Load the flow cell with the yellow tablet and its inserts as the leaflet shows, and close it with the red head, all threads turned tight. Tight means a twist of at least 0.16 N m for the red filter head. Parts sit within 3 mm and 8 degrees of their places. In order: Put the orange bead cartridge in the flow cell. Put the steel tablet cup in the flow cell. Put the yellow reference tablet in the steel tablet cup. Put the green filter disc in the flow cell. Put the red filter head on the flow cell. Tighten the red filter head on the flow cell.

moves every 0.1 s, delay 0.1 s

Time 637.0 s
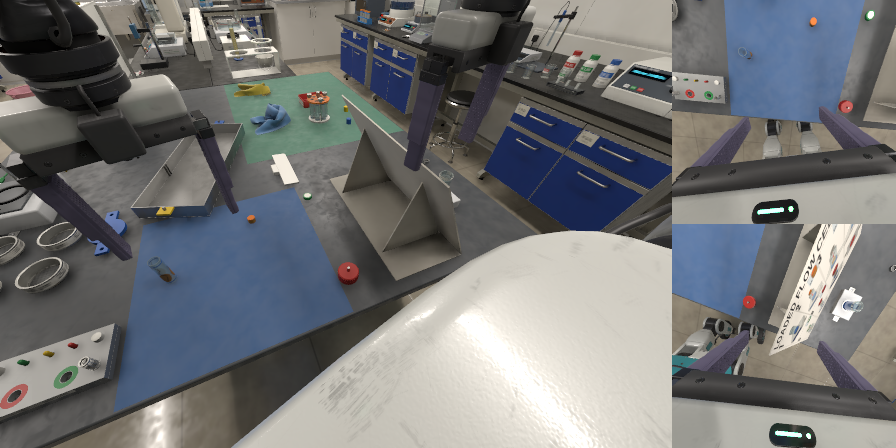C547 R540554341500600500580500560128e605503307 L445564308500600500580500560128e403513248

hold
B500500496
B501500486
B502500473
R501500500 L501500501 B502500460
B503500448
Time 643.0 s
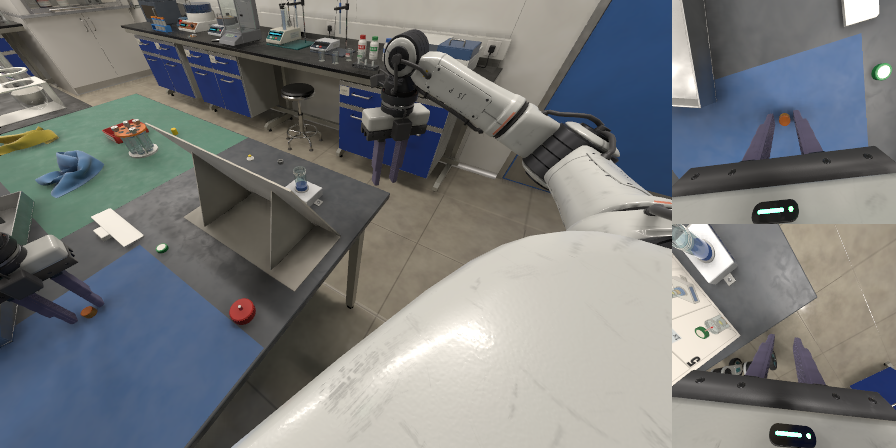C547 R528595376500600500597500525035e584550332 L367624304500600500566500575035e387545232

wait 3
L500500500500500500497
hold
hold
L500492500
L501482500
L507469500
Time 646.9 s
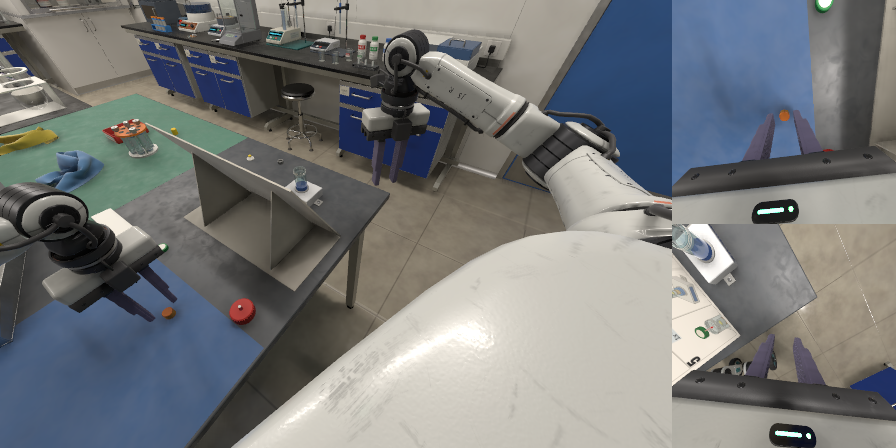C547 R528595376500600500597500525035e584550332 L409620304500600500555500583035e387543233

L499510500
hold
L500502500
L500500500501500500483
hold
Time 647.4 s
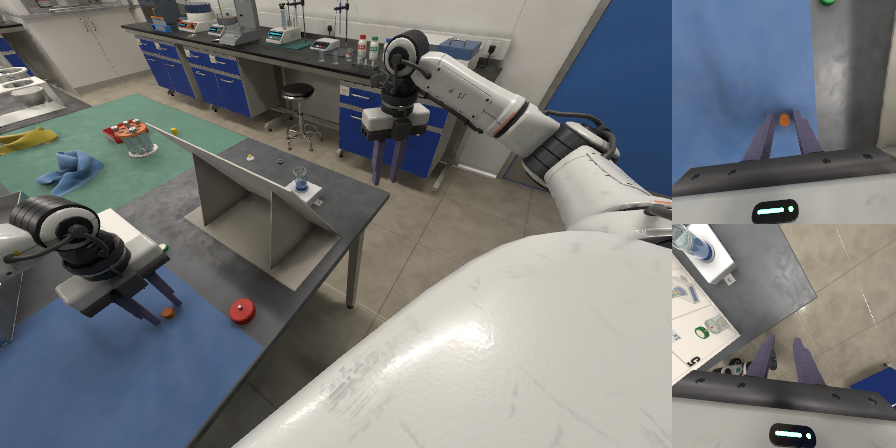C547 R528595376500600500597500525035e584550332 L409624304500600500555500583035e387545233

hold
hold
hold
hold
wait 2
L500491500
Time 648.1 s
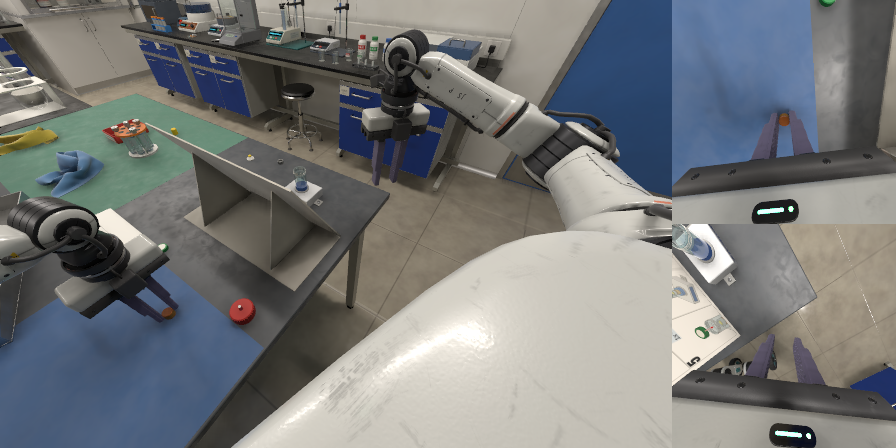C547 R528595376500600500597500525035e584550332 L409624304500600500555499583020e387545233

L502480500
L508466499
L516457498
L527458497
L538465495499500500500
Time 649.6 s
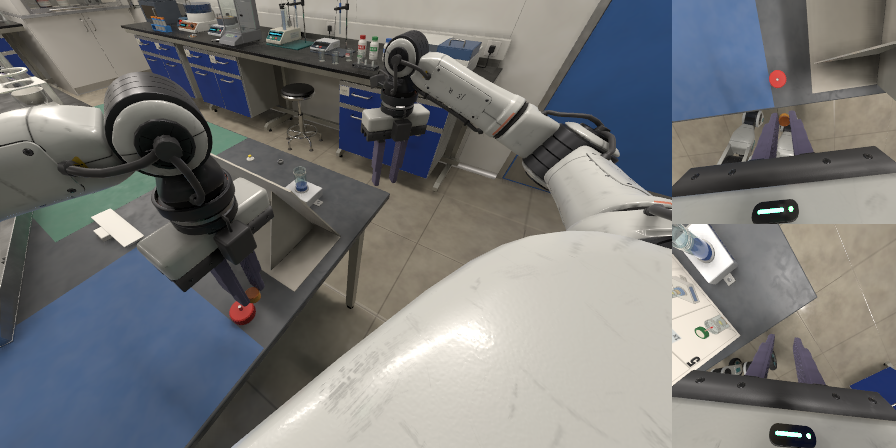C547 R528595376500600500597500525035e584551332 L465588297500600500555500583020e404526252

L508498499
hold
L500500500
hold
hold
B500500495
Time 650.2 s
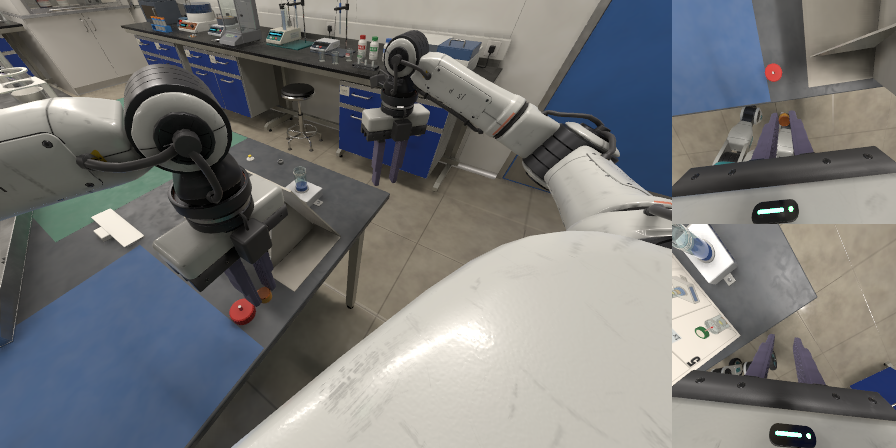C547 R528595376500600500597500525035e584551332 L469588296500600500555500583020e407525254

B499500485
B498500475
R501500500 L501500500 B498500465
R501500500 L501500500 B498500456
R501500500 B497500448
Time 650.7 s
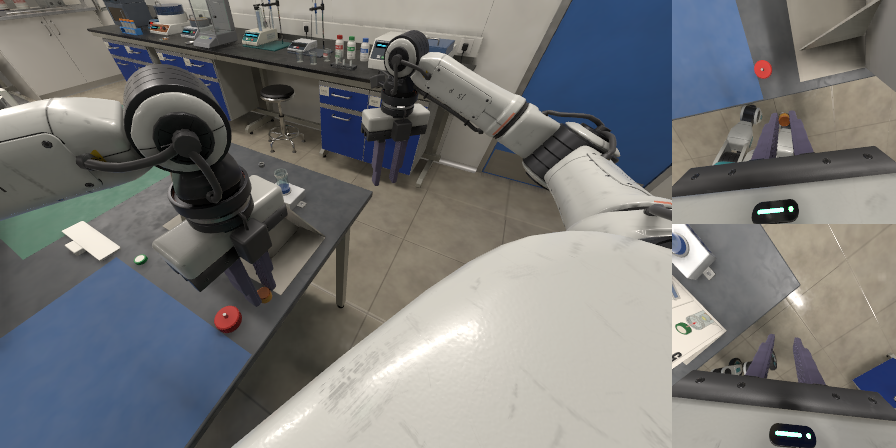C547 R528595376500600500597500525035e582551334 L469588296500600500555500583020e406525252

B496500441
L501500500 B496500434
R501500500 B496501429
B496501425
B496500423
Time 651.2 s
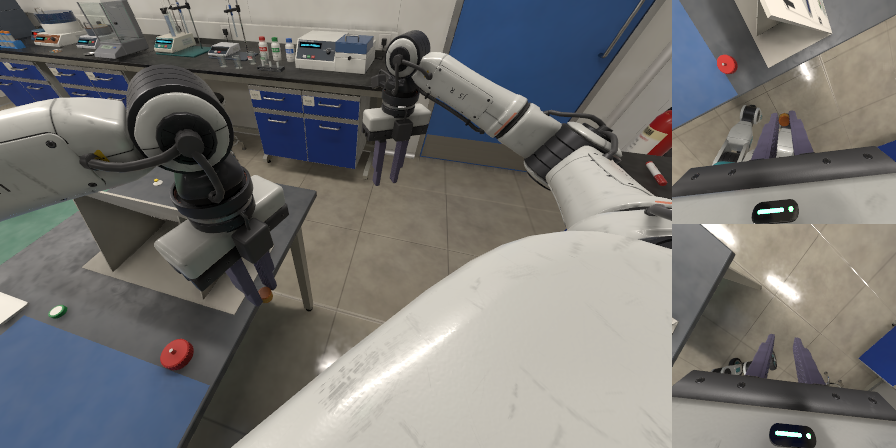C547 R528595376500600500597500525035e581550334 L469588296500600500555500583020e406525251

B496500422
B496500422
B495500424
B495500427
B496501431
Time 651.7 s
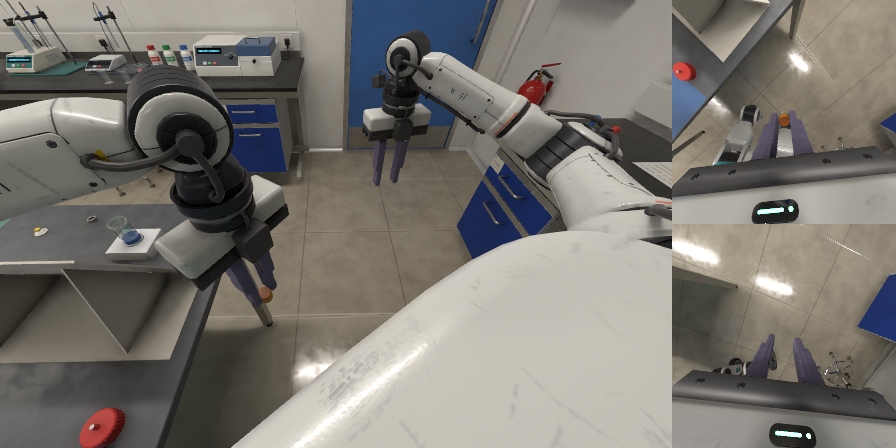C547 R528595376500600500597500525035e581550334 L469588296500600500555500583020e406525252

B497501437
B497500444
B497500452
R500500500 B498500460
B498500469
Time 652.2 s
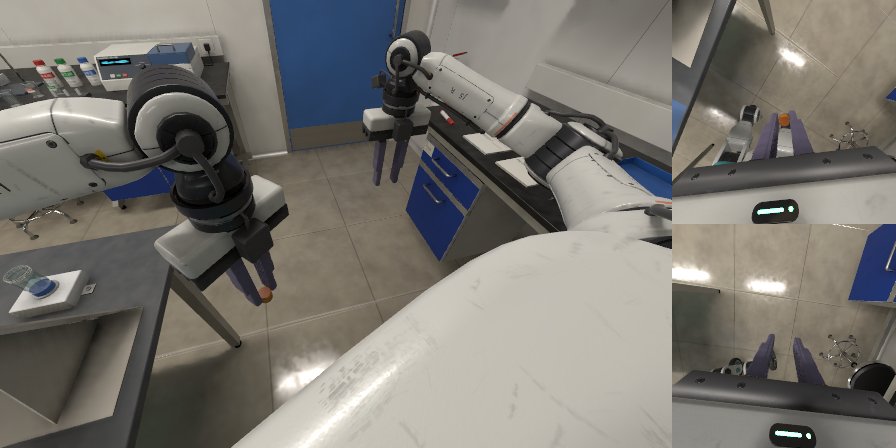C547 R528595376500600500597500525035e582550333 L469588296500600500555500583020e406525253

R498500500 L499500500 B499500479
B500500490
R498500500 L499500500 B503500496
B510500495
L499500500 B521500490
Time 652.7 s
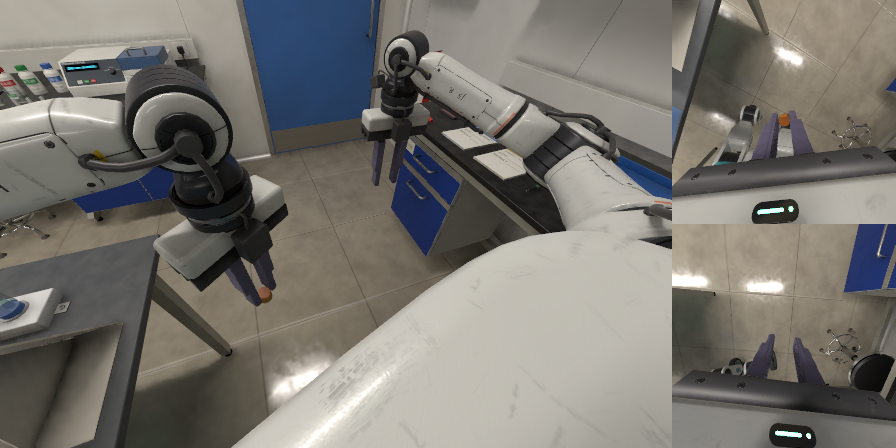C547 R527595376500600500597500525035e584551332 L469588297500600500555500583020e407525254

R500501501 B532499484
B541499478
R501501501 B549499474
B556499471
L500501501 B561498469
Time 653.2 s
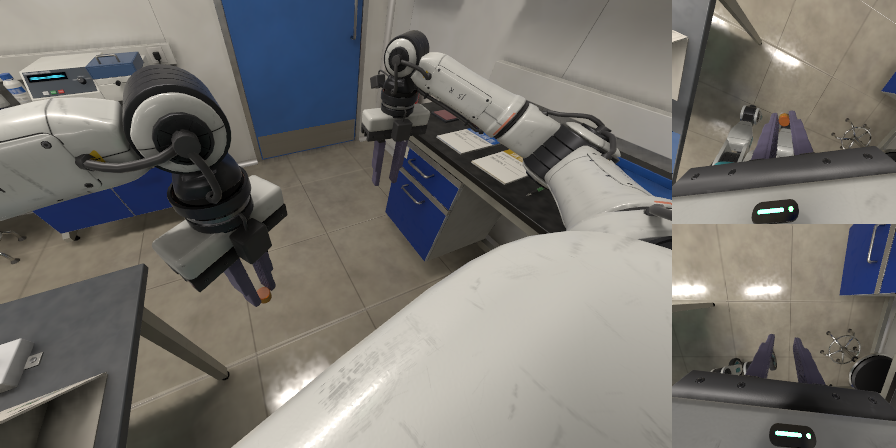C547 R528595376500600500597500525035e585551331 L469588296500600500555500583020e408525251

B564498467
B565498466
B565498466
B563498467
B560498468
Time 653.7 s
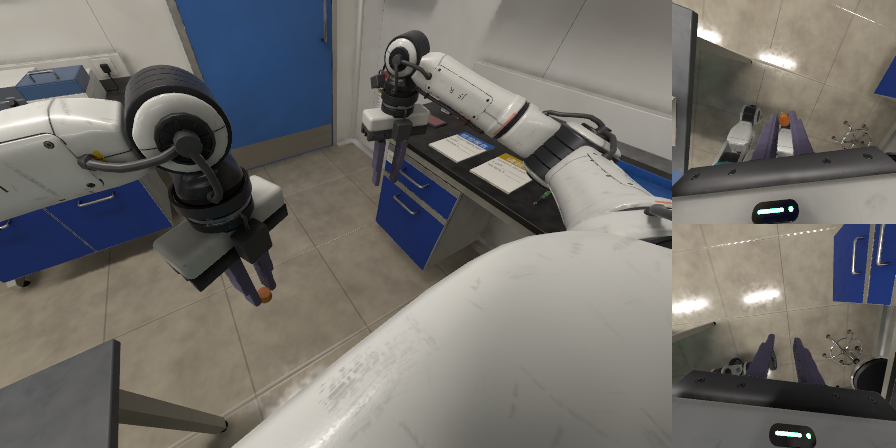C547 R528595376500600500597500525035e585550330 L469588296500600500555500583020e409525250

B555498471
B549499474
B541499479
B531500484
R500499499 B521500489
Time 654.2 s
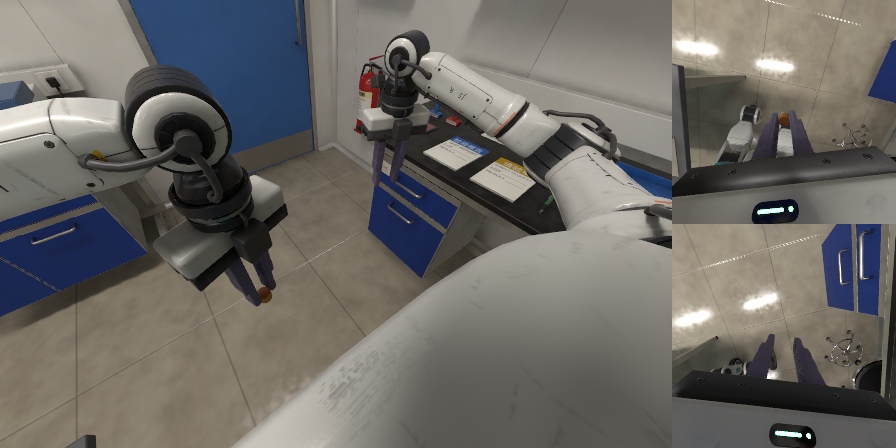C547 R528595376500600500597500525035e585550331 L469588296500600500555500583020e408525252

B511500494
B503500499
B500500506
L500499499 B501500513
B503500520
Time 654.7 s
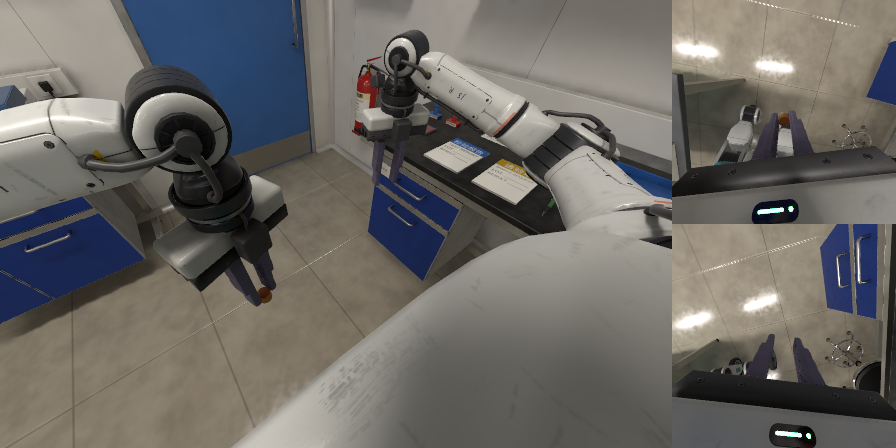C547 R528595376500600500597500525035e584551332 L469588296500600500555500583020e407525255

B504500526
R499500500 B505500533
R499500500 L500500500500499500500 B506500539
L499500500 B506500545
R499500500 B506500550
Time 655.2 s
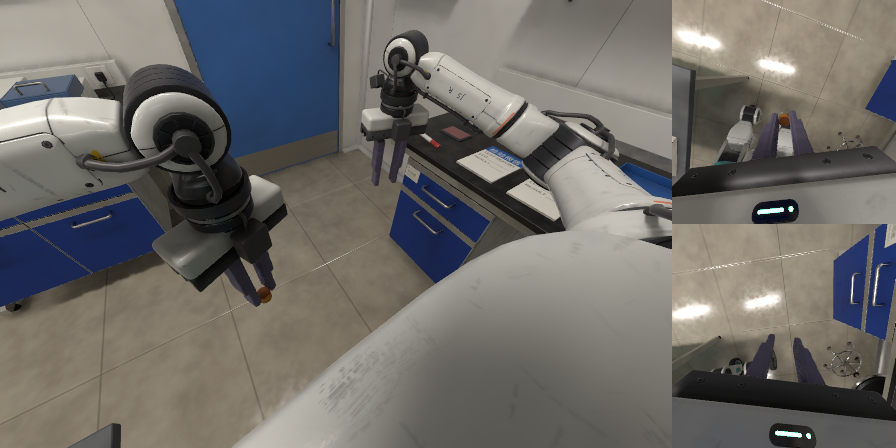C547 R527595376500600500597500525035e586551331 L469588296500600500555500584020e407525255

R499500500 B507501556
B508501561
B508500565
B509500568
B509501572
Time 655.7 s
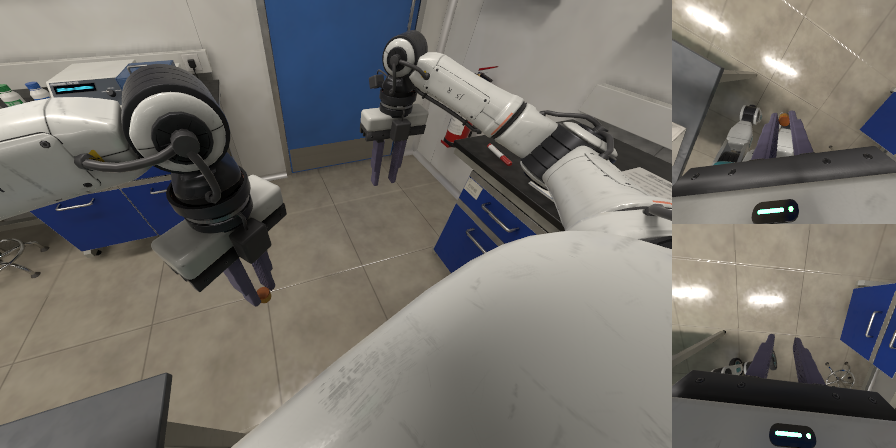C547 R527595376500600500597500525035e587551330 L468588296500600500554500584020e408525256

R499500500 B509501576
L499500499 B510501578
B510501580
B510501581
B510500582
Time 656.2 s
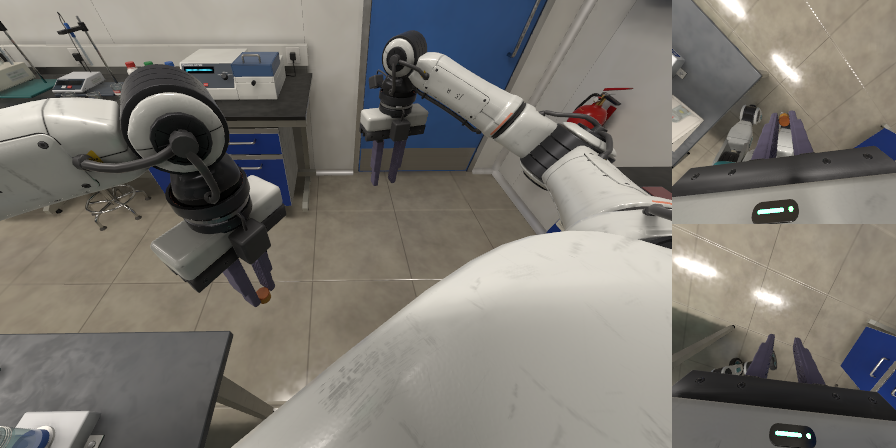C547 R527595376500600500597500525035e587551329 L468588296500600500554500584020e408525256

B511500583
B511501583
B510501581
B510501580
B510501578
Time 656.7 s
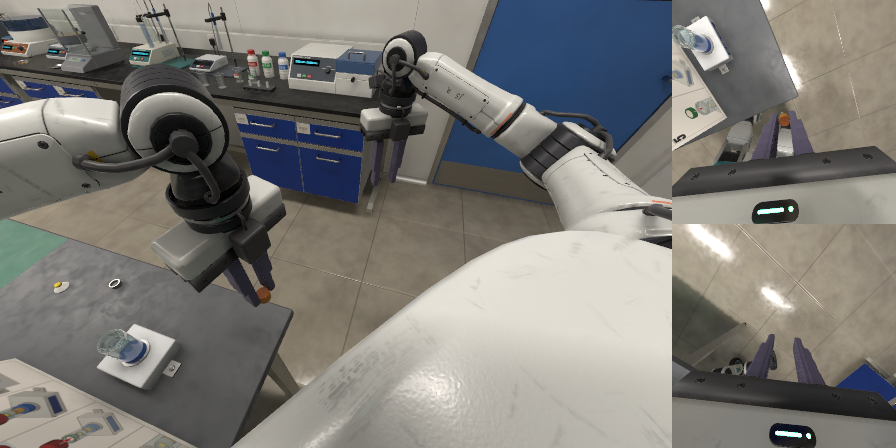C547 R527595376500600500597500525035e587551330 L468588296500600500554500584020e408525256

B509501576
B509500573
B509500570
B508500566
B508501561
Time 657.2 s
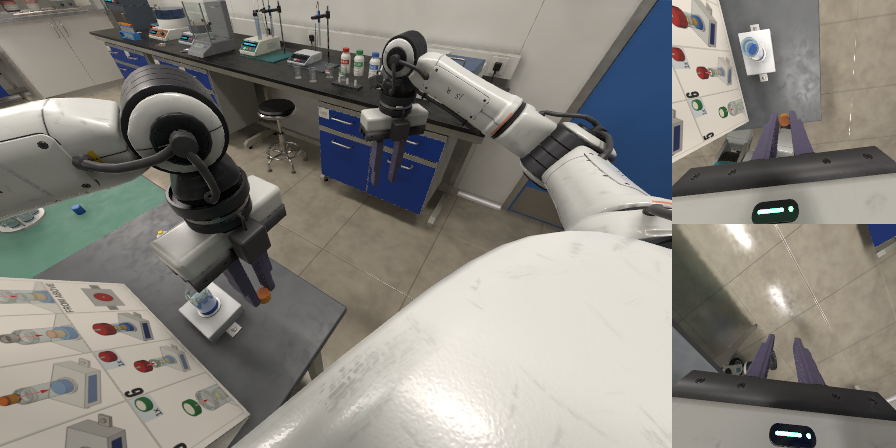C547 R527595376500600500597500525035e586551330 L468588296500600500554500584020e407525256

B507501556
B506500551
R501500500 B506500546
L501500500 B505500540
B504500533
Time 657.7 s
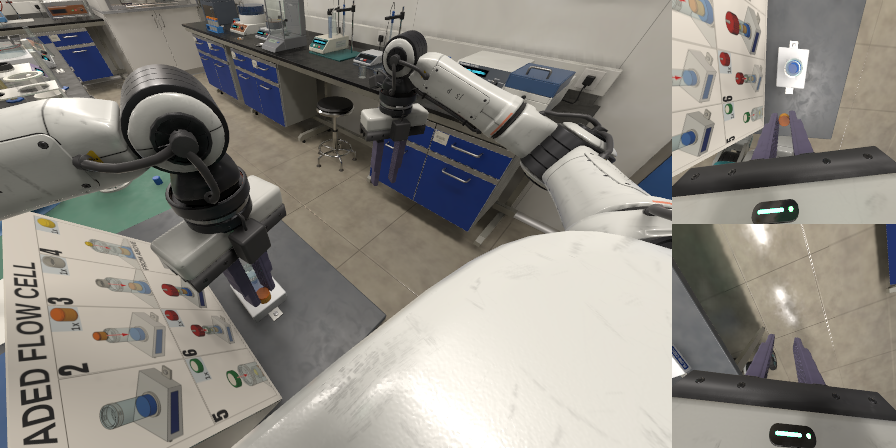C547 R527595376500600500597500525035e585551331 L468588296500600500554500584020e407525255

B503500527
R501500500 L501500500 B503500521
R501500500 B502500514
R501500500 L501500501 B501500507
hold
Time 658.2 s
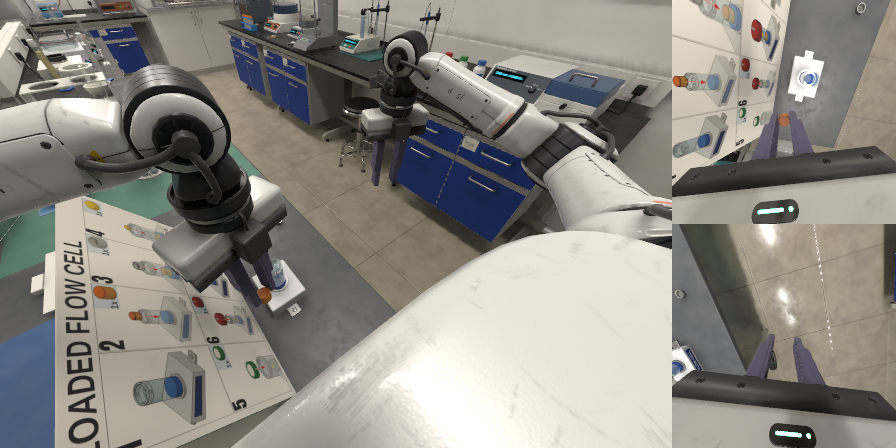C547 R528595376501600500597500525035e584551332 L469588296500600500554500584020e407525254

hold
R500500500 L499500500
hold
hold
hold
L499502509
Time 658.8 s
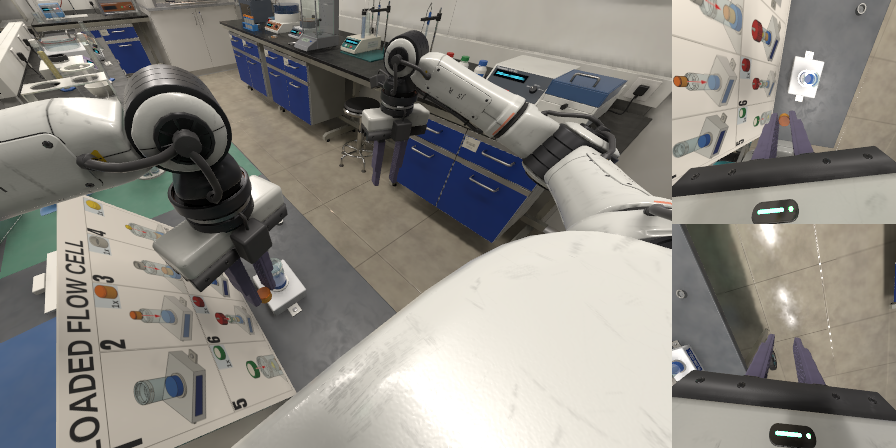C547 R528595376500600500597500525035e584551332 L469588296500600500554500584020e407525254

L497505519
L495509532
L494512541
L494514539
L495514532
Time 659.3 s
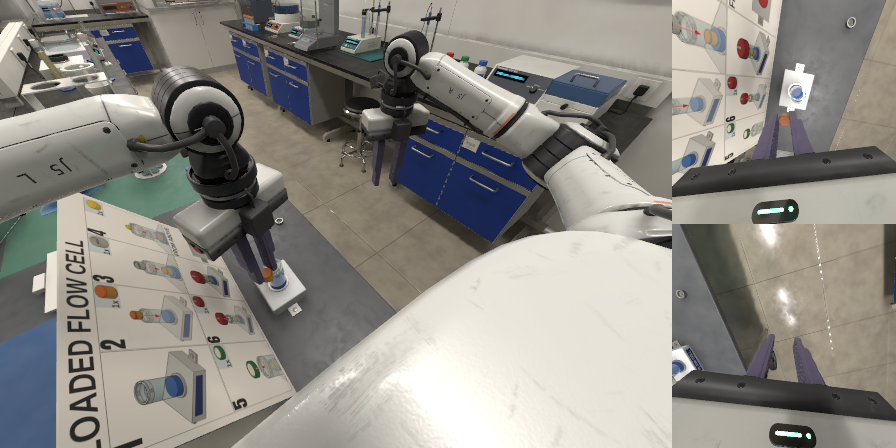C547 R528595376500600500597500525035e584551332 L467591309500600499554501584020e412527258

L497513519
L499511509
L500506503
L500502501
hold
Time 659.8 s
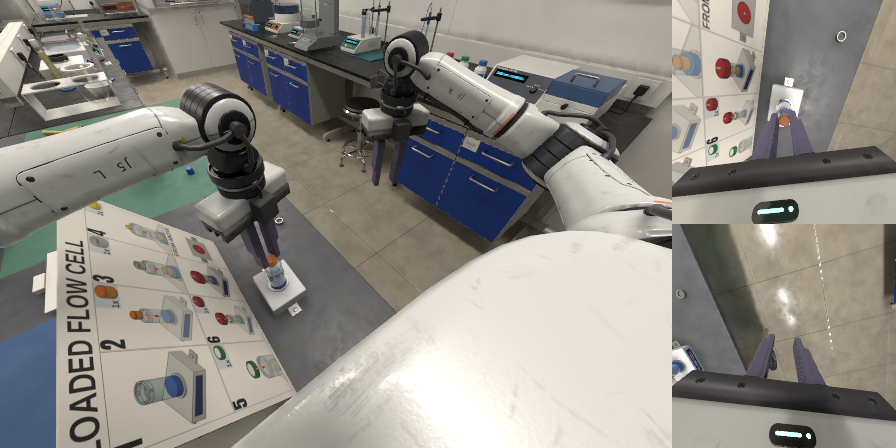C547 R528595376500600500597500525035e584551332 L465597319500600499555500584020e417531261

hold
L500504500500495500496
L499509500500490500509
L499510499500488500500
L500507500500488500500
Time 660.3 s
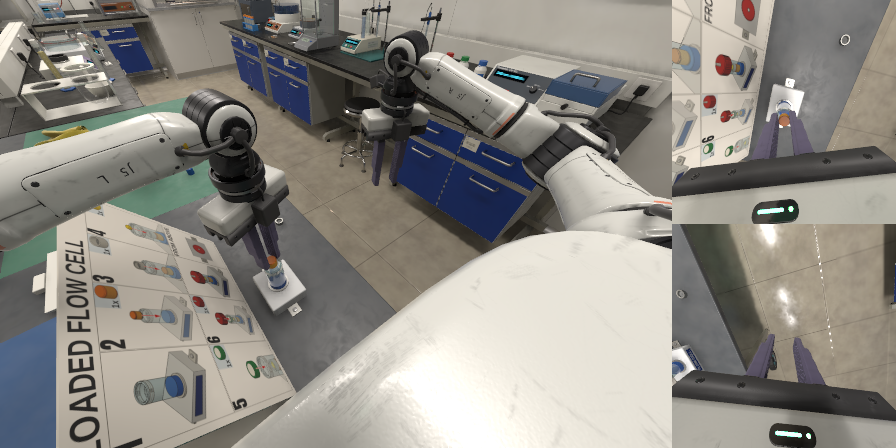C547 R528595376500600500597500525035e584551332 L465600319500600500548500588020e417532261

L500504500500493500500
L500502500
L500501500
hold
hold
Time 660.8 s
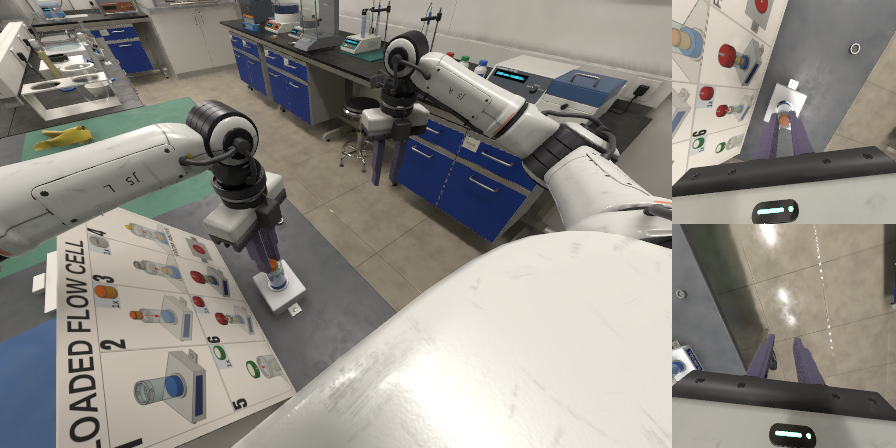C547 R528595376500600500597500525035e584551332 L465602319500600500538500592020e417533261

L500500500500500500521
hold
hold
hold
hold
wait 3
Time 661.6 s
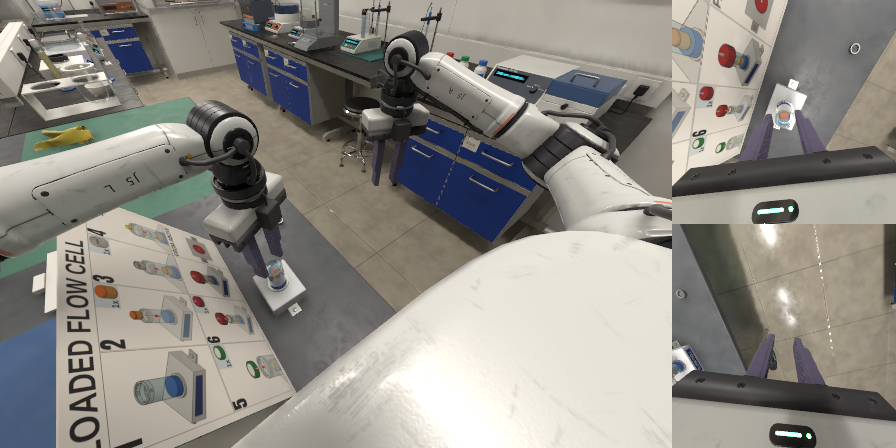C547 R528595376500600500597500525035e584551332 L465602319500600500538500592041e417533261

hold
L500492500
L500481500
L498468499
L495458497
